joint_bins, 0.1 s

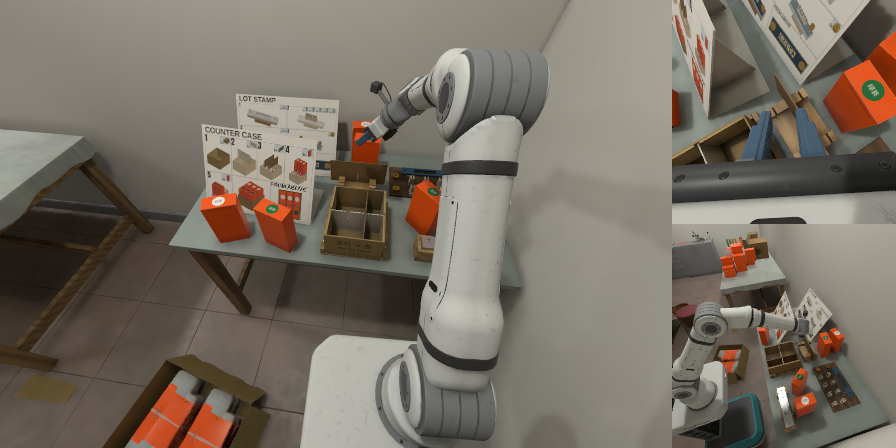R joints -1 35 86 47 46 -88, 731 131 273, 33 53 -78, 86 -51 2, 24. Torso joints 485. Base. Camera -1 156 750, 62 5 -78, 8 -100 0

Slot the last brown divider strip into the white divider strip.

132 139 113 130 143 116 57 128 128 128 128
